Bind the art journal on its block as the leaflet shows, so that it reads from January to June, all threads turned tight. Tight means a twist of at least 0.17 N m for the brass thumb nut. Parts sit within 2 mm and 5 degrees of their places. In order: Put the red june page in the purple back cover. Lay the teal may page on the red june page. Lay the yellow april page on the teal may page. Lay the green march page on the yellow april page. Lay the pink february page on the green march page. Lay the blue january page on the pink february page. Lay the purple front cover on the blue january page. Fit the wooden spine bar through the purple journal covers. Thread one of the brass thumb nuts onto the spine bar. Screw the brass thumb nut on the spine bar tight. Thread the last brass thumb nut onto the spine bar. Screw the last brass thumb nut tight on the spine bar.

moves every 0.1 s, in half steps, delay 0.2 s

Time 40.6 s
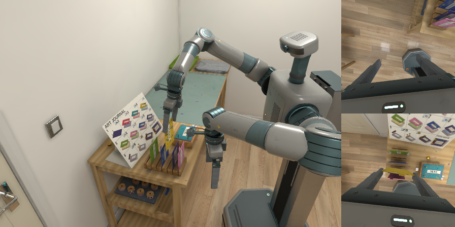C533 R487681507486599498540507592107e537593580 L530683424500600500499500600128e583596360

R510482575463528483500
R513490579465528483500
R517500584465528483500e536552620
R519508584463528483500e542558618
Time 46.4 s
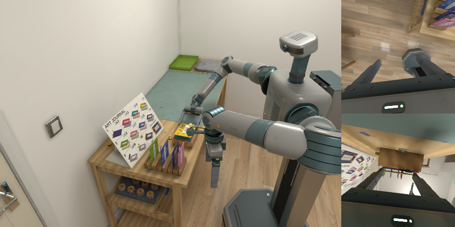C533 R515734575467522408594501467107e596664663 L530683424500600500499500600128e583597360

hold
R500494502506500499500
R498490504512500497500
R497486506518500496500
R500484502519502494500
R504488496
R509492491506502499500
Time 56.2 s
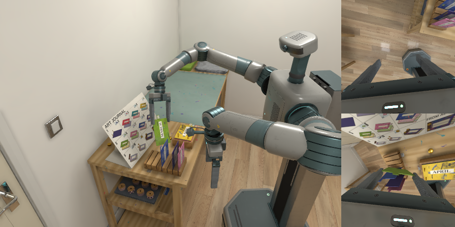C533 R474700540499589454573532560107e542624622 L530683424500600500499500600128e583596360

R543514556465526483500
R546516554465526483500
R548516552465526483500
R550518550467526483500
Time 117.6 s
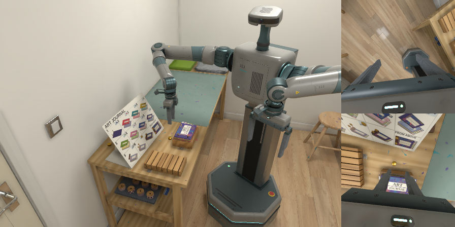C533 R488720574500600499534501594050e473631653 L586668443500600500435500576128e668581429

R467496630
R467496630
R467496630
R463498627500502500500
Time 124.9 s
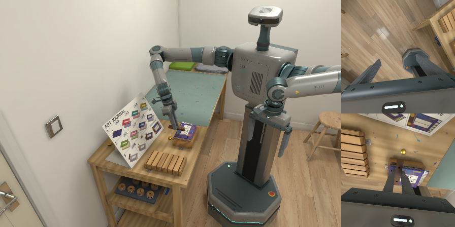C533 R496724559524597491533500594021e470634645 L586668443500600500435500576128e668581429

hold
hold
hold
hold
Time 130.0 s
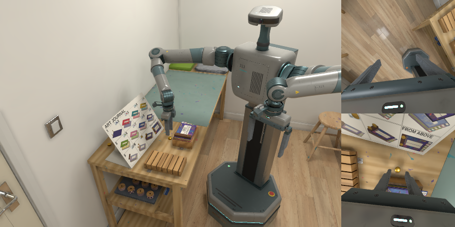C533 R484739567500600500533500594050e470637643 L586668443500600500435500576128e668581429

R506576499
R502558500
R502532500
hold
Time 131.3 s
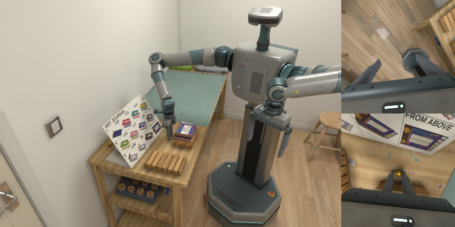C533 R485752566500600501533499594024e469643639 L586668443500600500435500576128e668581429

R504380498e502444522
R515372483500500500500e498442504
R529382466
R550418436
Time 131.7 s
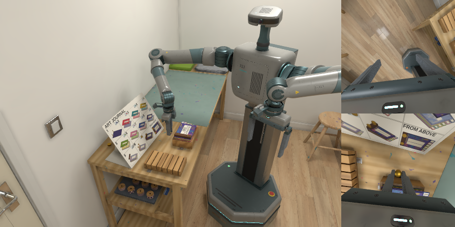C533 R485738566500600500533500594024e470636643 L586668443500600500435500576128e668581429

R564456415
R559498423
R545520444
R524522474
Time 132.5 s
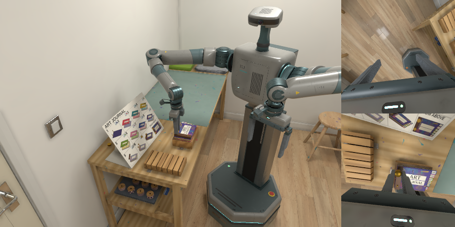C533 R497726550500600501533499594024e466632624 L586668443500600500435500576128e668582429

hold
hold
R500498500
hold
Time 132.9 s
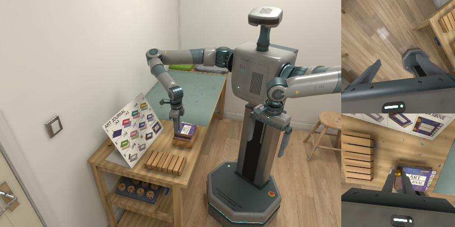C533 R497726550500600500533500594024e466632625 L586668443500600500435500576128e668582429

hold
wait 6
R531500495e498498474
R561502487e496500451
R586504481
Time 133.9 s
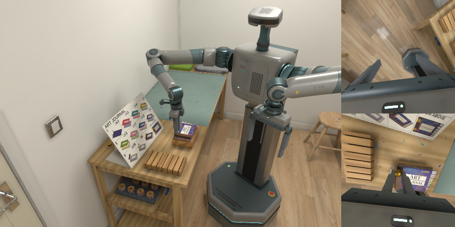C533 R497726550500600500533500594024e466632624 L586668443500600500435500576128e668582429

R588504479
R568506484
R541506491
R518508500
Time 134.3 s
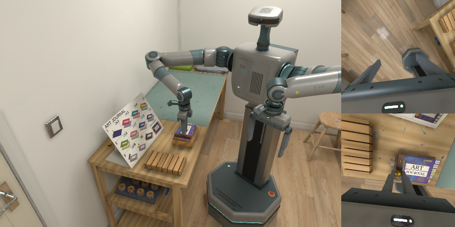C533 R510726546500600500533500594024e465633615 L586668443500600500435500576128e668581429

R506506503
R502506502
R500506502
R502506500
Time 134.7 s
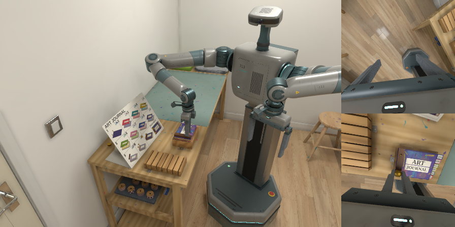C533 R513728546500600500533500594024e466635611 L586668443500600500435500576128e668581429

R502506502
hold
hold
hold
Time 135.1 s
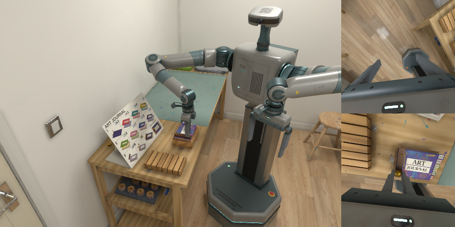C533 R513729546500600500533500594024e466636611 L586668443500600500435500576128e668581429

R500500502
R500502502500508500500
R500502500500546500500
R500500500500592502500e500518504
R500500500500626502500
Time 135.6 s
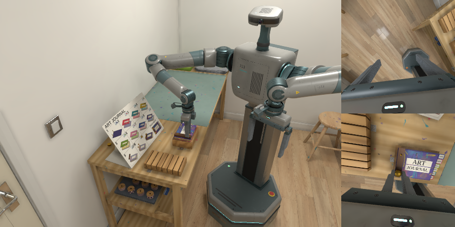C533 R513730546500600500536500593024e466636611 L587668443500600500435500576128e668581429

R500500500500638502500e501526506
R500500500498640500500
R500500502498640500500e503526514
R500500502498642500500
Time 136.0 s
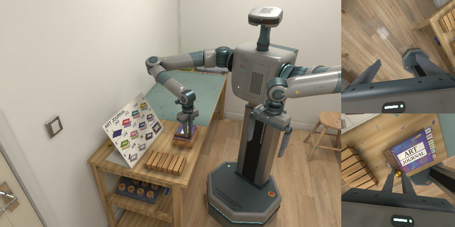C533 R513730546500600501588500548024e466640612 L586668443500600500435500576128e668581429

R500500502500642502500
R500500502500640502500e504526504
R500500502500640500500
R500500502500640500500
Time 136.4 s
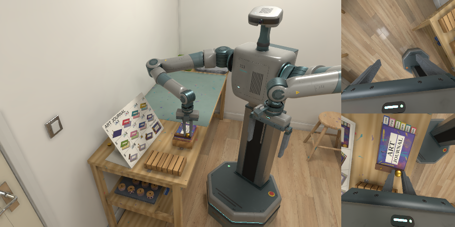C533 R513730546500600500594500467024e466645614 L586668443500600500435500576128e668581429

R500500502500642500500e505528506
R500500502500642500500
R500500502500642500500e505524506
R500500502500640500500
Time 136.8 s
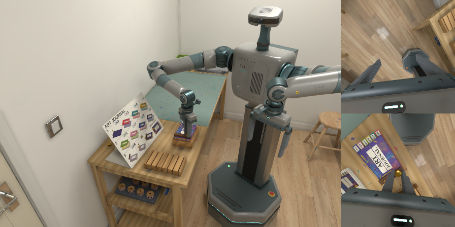C533 R513730546500600500539500408024e467649616 L586668443500600500435500576128e668581429

R502500502500632502500
R502500502500594502500
R500500502500550500500
hold
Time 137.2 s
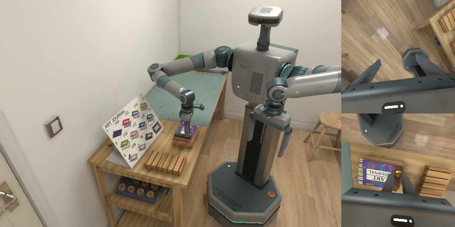C533 R513730546500600500461500408024e468654617 L586668443500600500435500576128e668581429

R500500502500504500500
hold
hold
R502500500500454500510e497486492
R502500500500410502509
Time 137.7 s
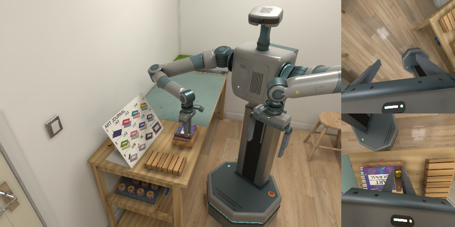C533 R513730546500600500448500414024e468655618 L587668443500600500435500576128e668581429

R502498500500374502500
R502496500500366500500e493470489
R502498502500364500500
R502498502500364500500
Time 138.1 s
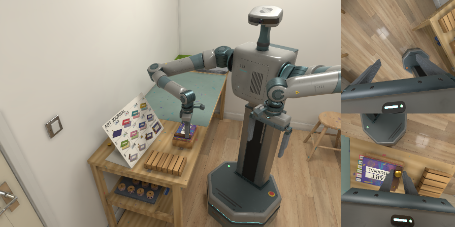C533 R513730546499600500487500401033e468653617 L586668443500600500435500576128e668581429

R502498502500364500500e495472492
R502498500500364500500
R502498502500364500500
R502498502500364500500e497470490
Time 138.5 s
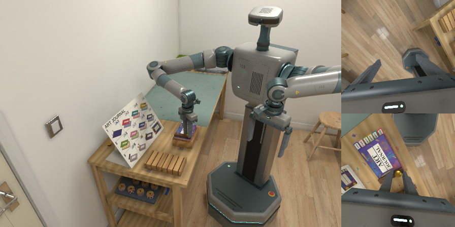C533 R513730546499600500562500422033e467648615 L586668443500600500435500576128e668581429

R502498502500364500500
R502498502502364500500
R502500502502364500500e497474486
R500498502500364500500
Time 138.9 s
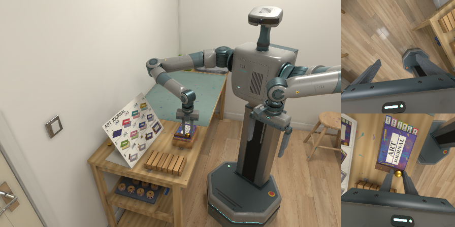C533 R513730546499600500600501491033e466643614 L586668443500600500435500576128e668581429

R500498502500364500500
R500498502500362500500e499470488
R502498502502362500500
R502498502502364500500
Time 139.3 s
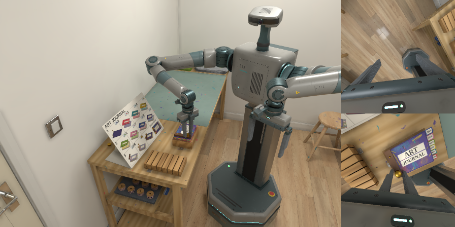C533 R513730546499600500576501565033e466639612 L586668443500600500435500576128e668581429

R502498502502364500500e499474486
R500498500500364500500
R500500502500364500500e501466484
R500500502500364500500
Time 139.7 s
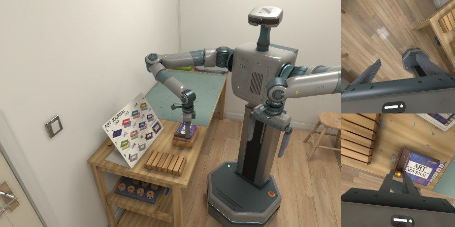C533 R513730546499600500505500600033e465634610 L586668443500600500435500576128e668581429

R502498502500364500500
R502498502502364500500
R502498502502364500500e502468480
R500498502500364500500
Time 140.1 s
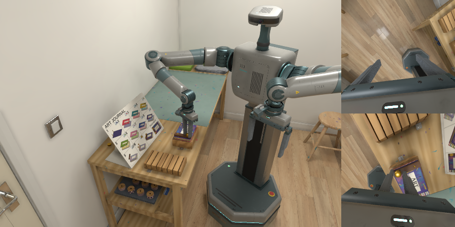C533 R513730546500600500431500572033e466629608 L586668443500600500435500576128e668581429

R500498502500364500500
R502498502500370500500e504468482
R502498502500408502500
R502498502500452502500
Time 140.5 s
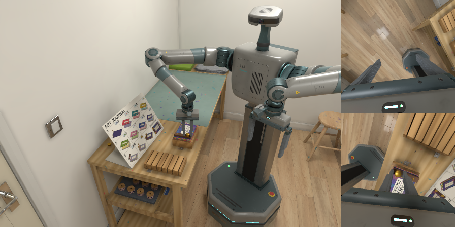C533 R513730546500600500400500500033e466624605 L586668443500600500435500576128e668581429

hold
R500498502500496500482
hold
hold
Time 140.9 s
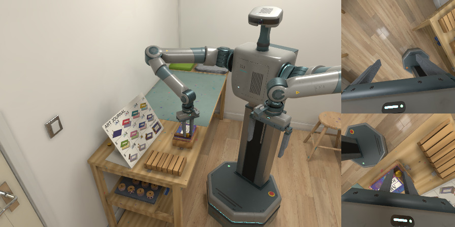C533 R513730546499600500408499461033e466621603 L587668443500600500435500576128e668581429

hold
R500500502500508500500
R500500502500548500500
R500500502500592500500
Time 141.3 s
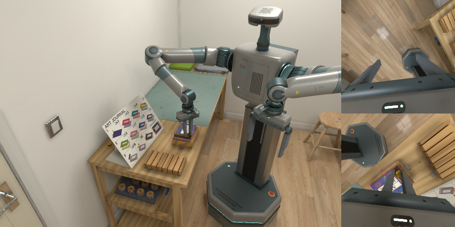C533 R513730546499600500408499460024e466621603 L587668443500600500435500576128e668581429

R500500502500624500500e497528512
R500500502498636500500
R500500502498638500500
R500500502498640500500e499534516
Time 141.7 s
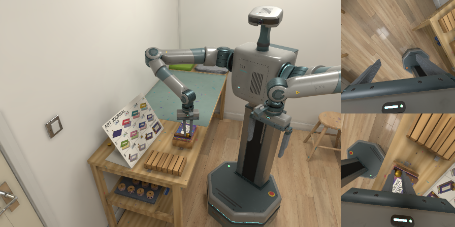C533 R513730546499600500401499511024e466624605 L587668443500600500435500576128e668581429

R500500502498640500500
R500500502498640500500e499528514
R500500502498640500500
R500500502498640500500
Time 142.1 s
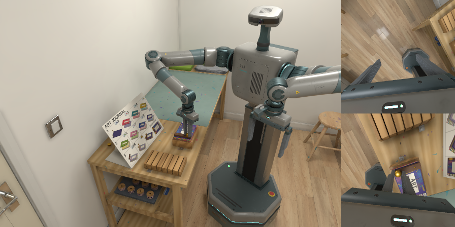C533 R513730546499600500441500580024e466629608 L587668443500600500435500576128e668581429

R500500502498640500500e501532514
R500500502498640500500
R500500502498640500500e501526512
R500500502498640500500
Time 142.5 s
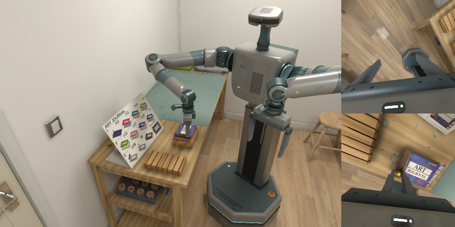C533 R513730546499600500519500598024e466635610 L586668443500600500435500576128e668581429

R500500502498640500500e503526508
R500500502498640500500
R500500502498640500500
R500500502498638500500e505528506
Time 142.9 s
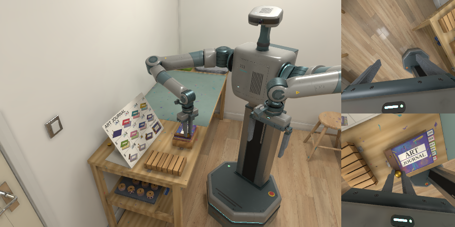C533 R513730546500600500585500552024e466639612 L587668443500600500435500576128e668581429

R500500502500638500500
R500500502500640500500
R500500502500640500500e503526508
R500500502500640500500
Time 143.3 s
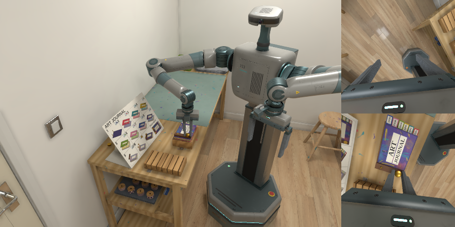C533 R513730546500600500596500473024e466644614 L587668443500600500435500576128e668581429

R500500502500640500500
R500500502500640502500e504526504
R500500502500640502500
R500500502500640502500
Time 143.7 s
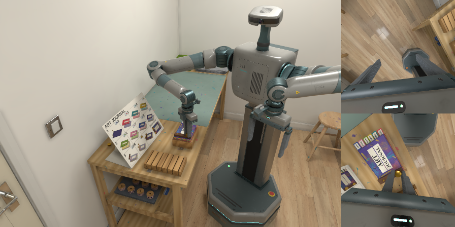C533 R513730546500600500545500411024e467649616 L587668443500600500435500576128e668581429

R500500502498640500500e507528507
R500500502498632500500
R500500502498594500500
hold
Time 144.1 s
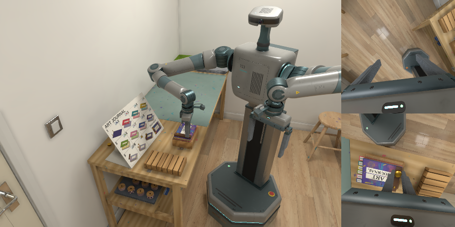C533 R513730546500600500465500406024e468654617 L586668443500600500435500576128e668581429

R500500502500516500500
hold
hold
R500500502500454500510
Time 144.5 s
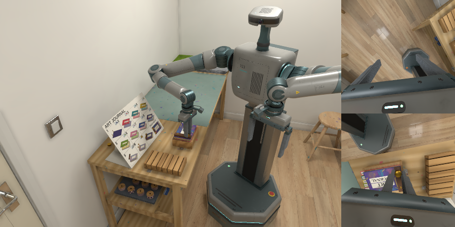C533 R513730546500600500438500422024e468656618 L587668443500600500435500576128e668581429

R500500502500408502509e495478492
R502498502500372500500
R504498500500362500500
R504498500502360500500e493472487
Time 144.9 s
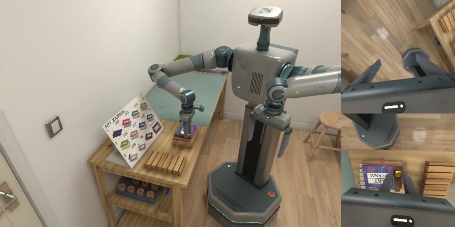C533 R513730546500600500465500406033e468655618 L586668443500600500435500576128e668581429

R502498500500360500500
R500498502500360500500
R500498502500360500500e495468492
R502498502500360500500
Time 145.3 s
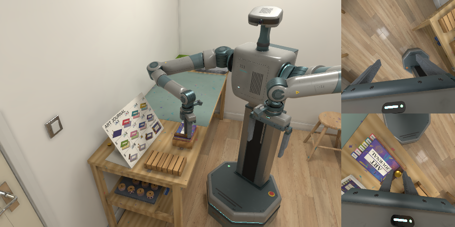C533 R513730546500600500545500411033e467650616 L586668443500600500435500576128e668581429

R502498502500360500500
R502498502500360500500e497472490
R502498502500360500500
R500498500500360500500
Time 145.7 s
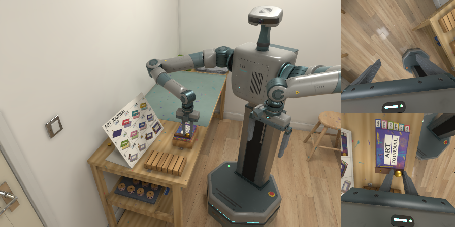C533 R513730546500600500596500473033e466645614 L586668443500600500435500576128e668581429

R502498502500360500500e497470490
R500498502500360500500
R502498502500360500500
R502498502502362500500e500474482
